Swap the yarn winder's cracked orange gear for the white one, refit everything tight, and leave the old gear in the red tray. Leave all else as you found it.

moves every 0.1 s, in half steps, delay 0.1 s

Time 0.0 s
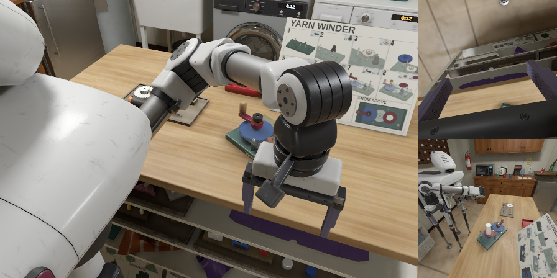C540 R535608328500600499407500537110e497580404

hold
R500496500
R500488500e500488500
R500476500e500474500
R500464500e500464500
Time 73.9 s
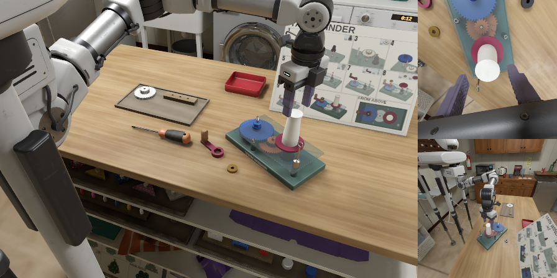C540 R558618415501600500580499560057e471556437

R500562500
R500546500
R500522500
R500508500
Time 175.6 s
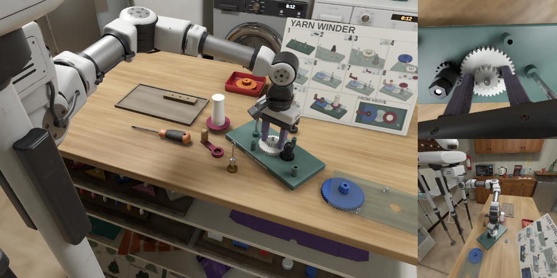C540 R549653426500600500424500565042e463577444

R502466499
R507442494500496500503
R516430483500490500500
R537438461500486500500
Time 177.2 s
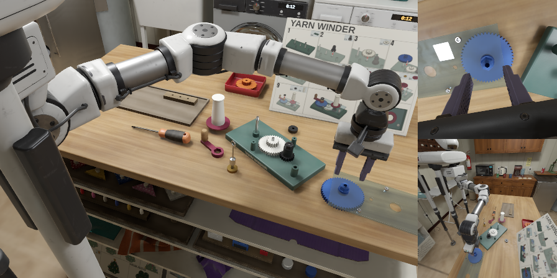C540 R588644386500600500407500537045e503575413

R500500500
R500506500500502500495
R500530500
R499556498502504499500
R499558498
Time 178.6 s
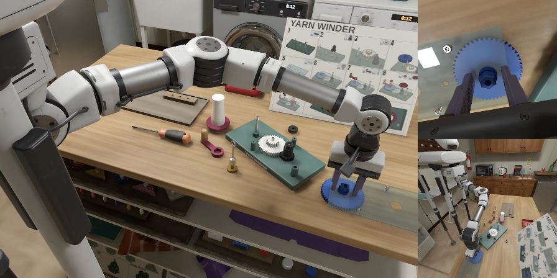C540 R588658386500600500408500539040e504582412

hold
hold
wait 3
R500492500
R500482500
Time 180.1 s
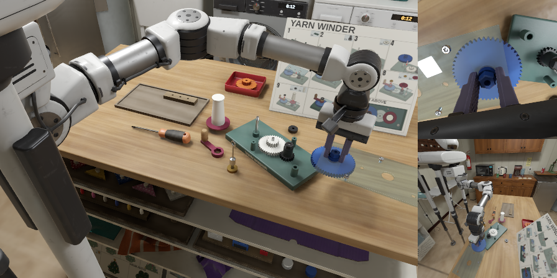C540 R577635398500600500416500554025e490569427

R434474571500518500500
R434480571498518501500
R434486571498516501500
R435490573500516500500
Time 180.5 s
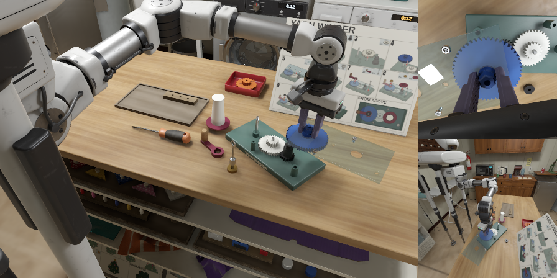C540 R561630415500600500425500566025e474566438

R435492573500516500500
R435494573500516500500
R434500571500516500500
R437506568500516500500
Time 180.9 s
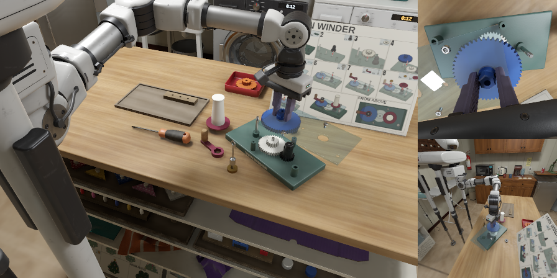C540 R547629431500600500433500574025e458566445

R452514552498514501500
R470522535498510501500
R486516516
hold
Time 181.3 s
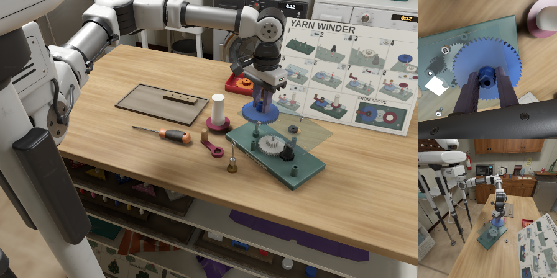C540 R540633439500600500439500579025e450568448

hold
hold
hold
R500504500500504500500
R498508501499508498500
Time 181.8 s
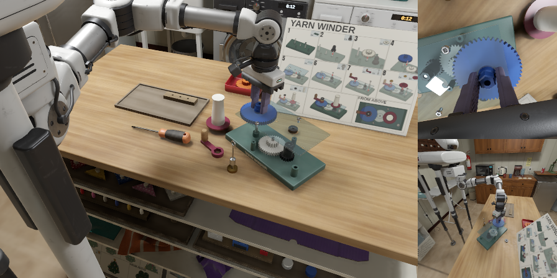C540 R540633439500600500440500580025e450568448

R500514500499508498500
R500516500
hold
R499502498
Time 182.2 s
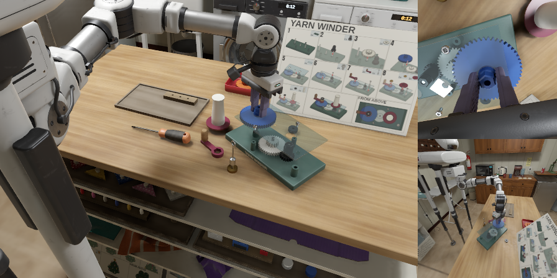C540 R539636439500600500443500582025e450569448

hold
hold
R500514500
R500530500
R500538500
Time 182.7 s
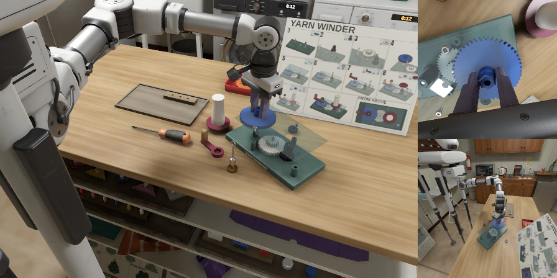C540 R539639439500600500443500582025e450571448

R500536500
R500534500
R500528500
R500516500
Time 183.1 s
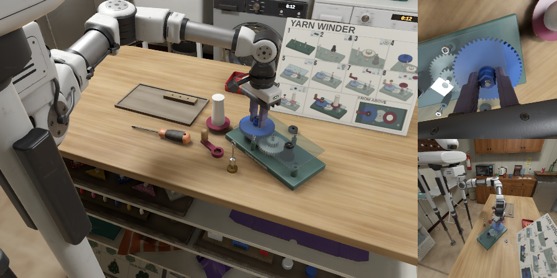C540 R539646439501600500443501582025e450575448

hold
hold
R500506500
R500504500
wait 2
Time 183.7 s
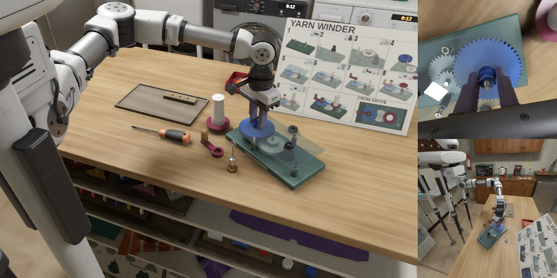C540 R539646439502600499443502582025e449575448

R500504500503502503500
hold
hold
R500504500503500503500
hold
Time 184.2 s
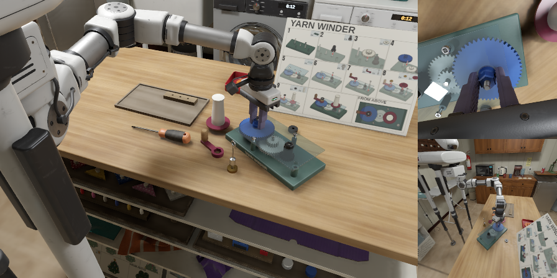C540 R539646439502600499443502582025e450575448

R500504500503498503500
hold
R500504500503496503500
hold
R500496500499502498500
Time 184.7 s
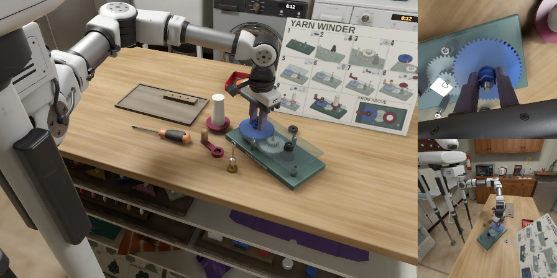C540 R539647439500600500441500581025e451575448

hold
hold
R500500500
R500504500
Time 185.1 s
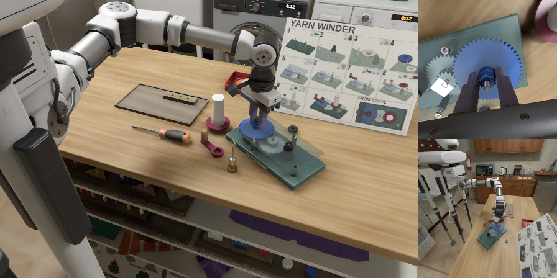C540 R539647439500600500442500582025e450575448

hold
hold
hold
hold
R500502500501500502515
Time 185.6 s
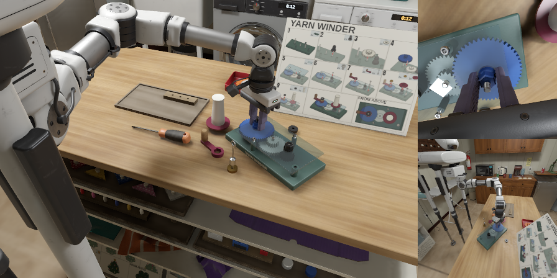C540 R539647439501600500442500582025e450575448

hold
hold
hold
hold
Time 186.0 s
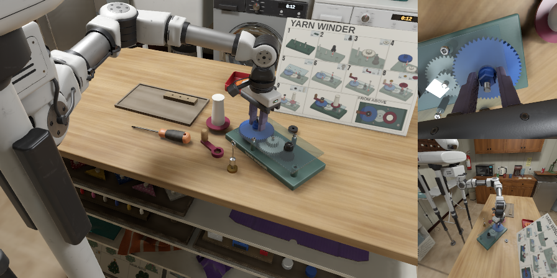C540 R539648439500600500442500582040e451575448

hold
hold
hold
R500486500
R500470500
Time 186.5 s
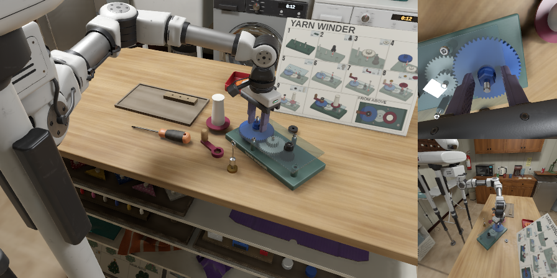C540 R539647439500600500442500582040e451575448

R500454500
R500450500500494500481
R499460498500462500500
R499476498500426500500
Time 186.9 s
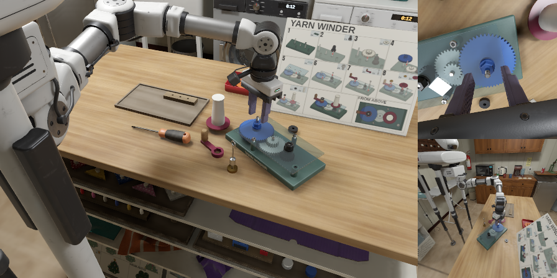C540 R539637439500600500433500575034e450570448

R498486494500404500500
R497488490500394500500
R497490488500392500500
R496494486500392500500
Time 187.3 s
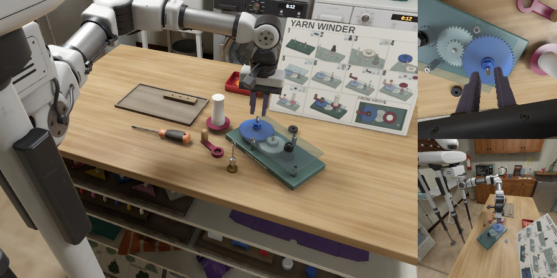C540 R539634437500600500400500499021e450566447

R496496485500392500500
R496496485500392500500
R496498485500392500500
R496498485502390499500
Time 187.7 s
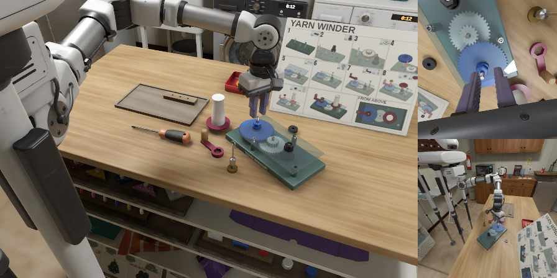C540 R538634434500600500424500435021e450562447

R496500485502390499500
R495500483499392498500
R498500484499392498500
R496502485500392500500
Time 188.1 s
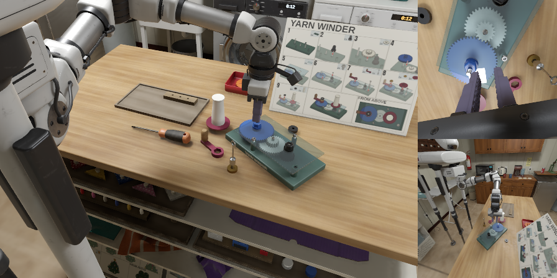C540 R537634430500600500494500400021e450558446

R496504485500392500500
R496504485500392500500
R496504485500390500500
R496506485500390500500e503490495
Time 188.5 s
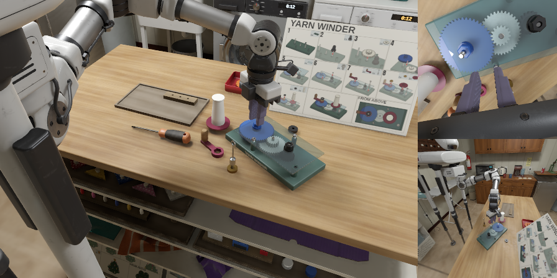C540 R536635427500600500575500433021e451553444

R496508486500392500500e500502500
R497510488500392500500e503498497
R497512490500392500500e505488495
R497514490500392500500e502508501
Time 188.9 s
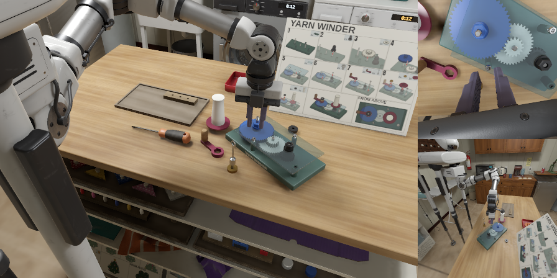C540 R536637424500600500600500497021e451552443

R498514494500394500500e502516506
R499516496500398500500e504504501
R501512498502416499500e507492496
R499510498500438500500
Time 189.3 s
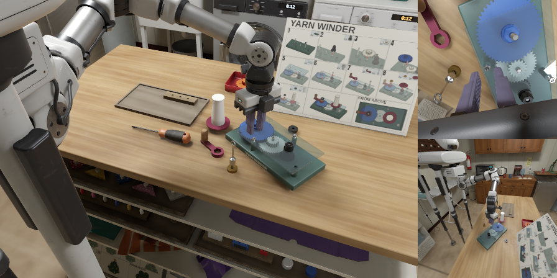C540 R536640423500600500577500563021e452553444

R500504500500466500500
hold
hold
hold
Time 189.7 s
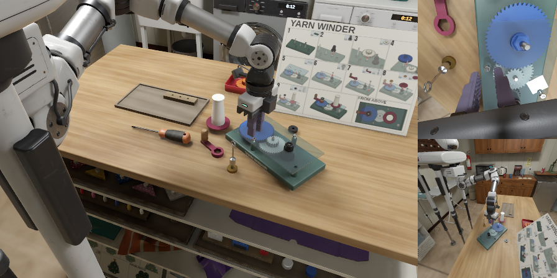C540 R536640423500600500567500574021e452553443

R500516500500498500500
R500528500500496500500
R500530500500496500500
R500522500
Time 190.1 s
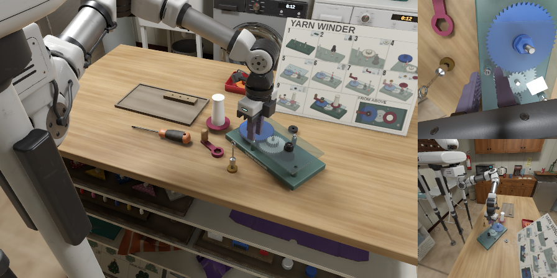C540 R536645423500600500565500576021e453555444

R499512498500498500500
hold
R500500500
R500500500500500500486
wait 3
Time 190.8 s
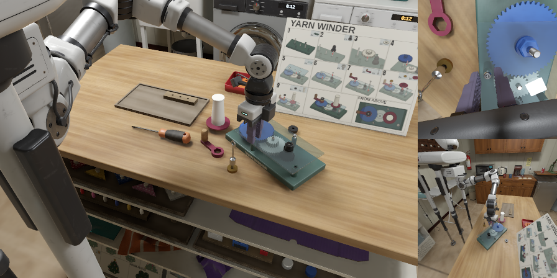C540 R536646423500600500565500576021e454556444

hold
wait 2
R500500500500500500496
hold
hold
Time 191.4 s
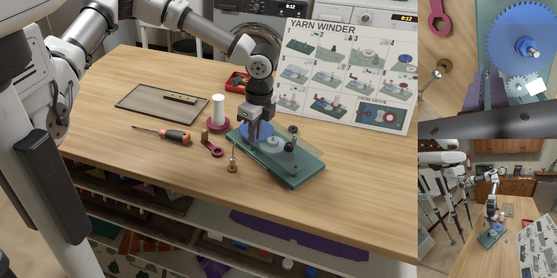C540 R536646423500600500565500576010e454556444

R500502500
R500504500500508500500
R500504500498548501500
R500504500498592501500
R500504500500614500500
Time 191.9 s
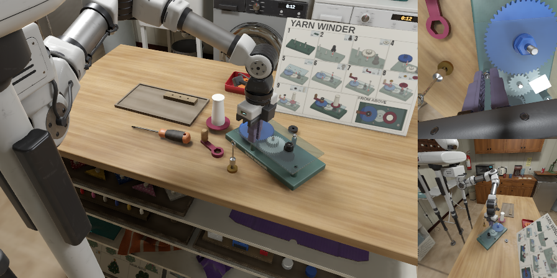C540 R536646423500600500580500559010e453558445

R500502500500618500500
R500502500500620500500
R500502500498620501500
R500502500498620501500
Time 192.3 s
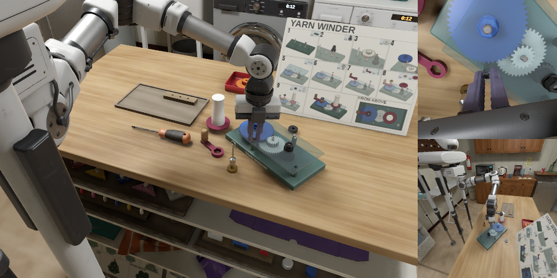C540 R536646423500600500594500467010e452561446

R500502500500618500500
R500502500500618500500
R500502500498620501500
R500502500498620501500
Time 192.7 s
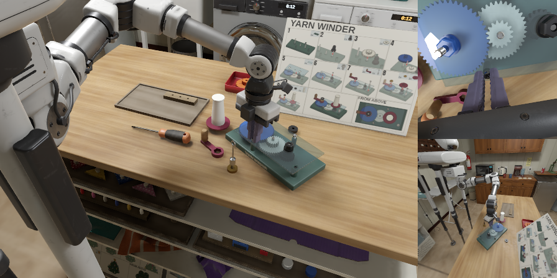C540 R536646423500600500546501411010e452564447

R502502499498618501500
R502502499498618501500
R502502499498618501500
R502502499498618499500
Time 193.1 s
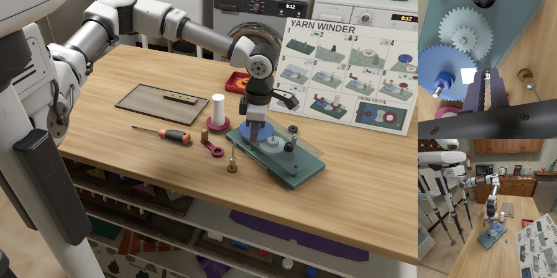C540 R536646423499600500452500412010e451567447

R502502499498618499500
R502500499498620501500
R499500498500620500500
R499500498498618501500
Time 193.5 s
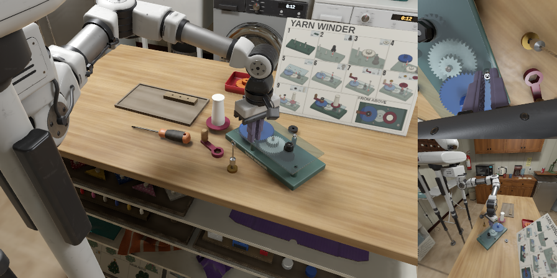C540 R536646423500600500402500481010e451569448

R499500498498616501500
R501500498498618501500
R499500498498618501500
R499500498498618501500
